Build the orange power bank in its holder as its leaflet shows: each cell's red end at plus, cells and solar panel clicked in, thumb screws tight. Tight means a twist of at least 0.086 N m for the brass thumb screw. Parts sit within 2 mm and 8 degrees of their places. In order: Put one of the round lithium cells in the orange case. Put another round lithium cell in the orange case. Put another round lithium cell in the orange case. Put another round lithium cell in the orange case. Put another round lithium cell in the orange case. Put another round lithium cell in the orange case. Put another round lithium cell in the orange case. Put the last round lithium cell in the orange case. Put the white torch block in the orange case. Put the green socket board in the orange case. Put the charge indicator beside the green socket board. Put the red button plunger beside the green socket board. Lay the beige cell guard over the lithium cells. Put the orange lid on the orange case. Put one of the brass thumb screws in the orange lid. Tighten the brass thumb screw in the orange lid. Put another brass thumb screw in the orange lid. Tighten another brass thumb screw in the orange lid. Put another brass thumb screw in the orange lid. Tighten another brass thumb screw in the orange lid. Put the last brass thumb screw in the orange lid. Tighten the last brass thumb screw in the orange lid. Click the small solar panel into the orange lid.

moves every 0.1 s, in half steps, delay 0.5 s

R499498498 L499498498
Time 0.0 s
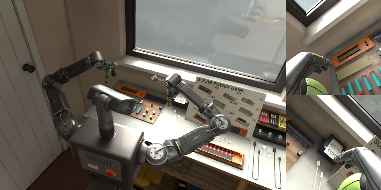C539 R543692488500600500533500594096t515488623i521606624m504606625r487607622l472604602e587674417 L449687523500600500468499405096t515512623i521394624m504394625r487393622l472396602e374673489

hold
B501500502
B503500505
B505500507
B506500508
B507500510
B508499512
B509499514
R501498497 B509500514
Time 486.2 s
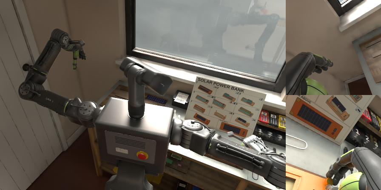C539 R642741429502600501571498570006t514536624i523561625m506555624r490543556l478542551e612656346 L407655518500600499477499403096t515512623i521394624m504394625r487393622l472396602e368654448

R499494516500604500500
R502496516500606500500 L500500503
R503496514500606500500
R504494510499598499500
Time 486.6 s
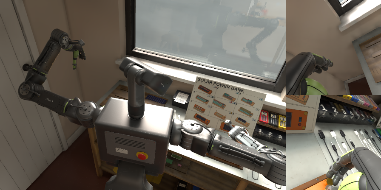C539 R641741429503600500600497503006t514536624i523561625m506555624r490543556l478542551e620662360 L406655518500600499477499403096t515512623i521394624m504394625r487393622l472396602e368654448

R503494508499562499500
R504494507500522500500i499492497m500496498
hold
hold
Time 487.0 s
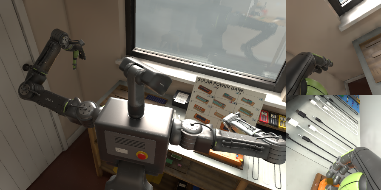C539 R641740431503600498573496432007t515537624i523561625m506556624r490543556l478542551e626663381 L406655518500600499477499403096t515512623i521394624m504394625r487393622l472396602e368654448

R504498499t501504499i499496499m500497499
R504500493500502500500t500501500i500501500m501500500
R503500494500500500500t500498500i500503500m500503500
R503500497499490501500t501496500i500505500m500505500
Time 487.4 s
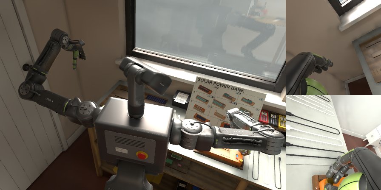C539 R641740431503600496552495415007t517538624i524561625m506559625r490543556l478542551e627664387 L406655518500600499477499403096t515512623i521394624m504394625r487393622l472396602e368654448

R503500497499450501500
R500500494499410501500i500501500
R497498494500392500500t500498500i500498500m500501500r500499502l500499501
R497496494500388500500t499497500i500498500m500501500r500499504l501498503e471498396 Le499500501
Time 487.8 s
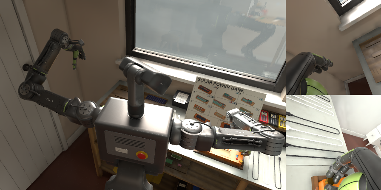C539 R641740430503600497552496414010t516536624i524563625m506559625r490543556l478542551e627664386 L406655518500600499477499403096t515512623i521394624m504394625r487393622l472396602e368654448

R499496496500386500500t499498500r500499504
R499498499500386500500r500499504l501498502
R501498496500388500500t499499500r500499505l501499502
R501498496500390500500r500499505l500499503
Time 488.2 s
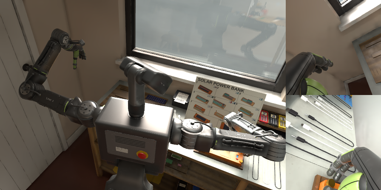C539 R642741430503600498589496455017t517533624i524565625m506563625r490542556l478542551e625663374 L407655519500600499477499403096t515512623i521394624m504394625r487393622l472396602e368654448

R501496499501410499500t499499500r500499503l500500502
R503496500503432500500m501500500r500500502l500500502
R503498500501444501500l501500502e497462503
R503500500501446501500r500500501
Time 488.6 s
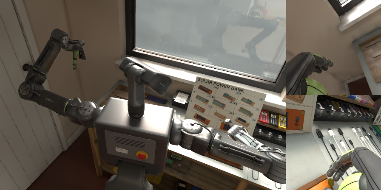C539 R642741429503600499593498537018t516531624i524564625m506564625r490541562l479539555e616660351 L406655518500600499477499403096t515512623i521394624m504394625r487393622l472396602e368654448

R504500501500458500500r500500501e510460527
R503498503501472499500l500500501
R500498503501480499500e507472521
R501500499500482500500l500501501e507484518
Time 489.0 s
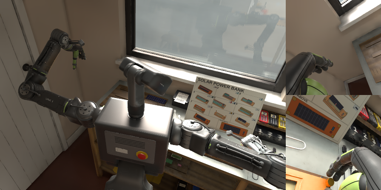C539 R642741429502600501558498582019t515530624i524564625m506564625r490540565l479539558e613652347 L406655518500600499477499403096t515512623i521394624m504394625r487393622l472396602e368655448

R503498500500482500500e503500506
R504498501499480499500
R501498501499480499500e497532483
R500496503500480500500
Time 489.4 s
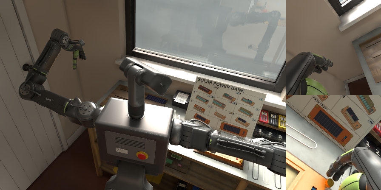C539 R642741429502600502536498593019t515530624i524564625m507564625r490540566l479538559e614644353 L406655518500600499477499403096t515512623i521394624m504394625r487393622l472396602e368655448

R500498500500480500500
R501498501500480500500
R501498501500480500500
R501498501499466499500
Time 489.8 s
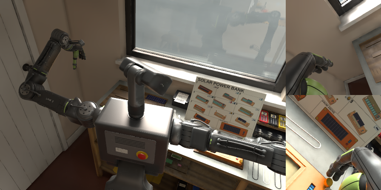C539 R643741429502600501522498598019t515530624i524564625m507564625r490540566l479539560e614647351 L406655518500600499477499403096t515512623i521394624m504394625r487393622l472396602e368655448

R501498501499438499500
R501498504499416499500
R501500507497402500500
R501500507497392500500
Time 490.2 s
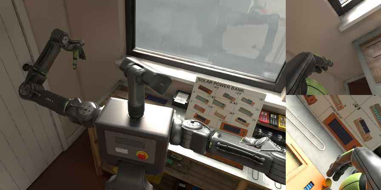C539 R643740429501600502507498600019t515530624i524564625m507564625r490540566l479539560e614653349 L406655518500600499477499403096t515512623i521394624m504394625r487393622l472396602e368655448

R500500506497386500500
R497502506497384500500
R494504506497386500500
R496502504497386500500
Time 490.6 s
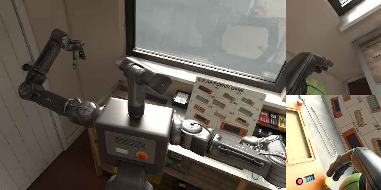C539 R643740430500600501451499587019t515530624i524564625m507564625r490540566l479539560e618661356 L406655518500600499477499403096t515512623i521394624m504394625r487393622l472396602e368655448

R497502503496386499500
R497502503496386499500
R497500500497386497500
R499500499497390497500e502494535
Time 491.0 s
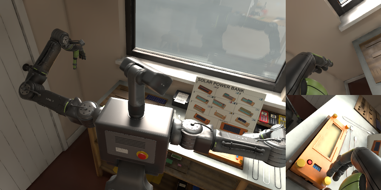C539 R643740431499600501402499521019t515530624i524564625m507564625r490540566l479539560e626664378 L407655518500600499477499403096t515512623i521394624m504394625r487393622l472396602e368655448

R500500500497428497500i500497500
hold
Ri499495499
Ri499494498
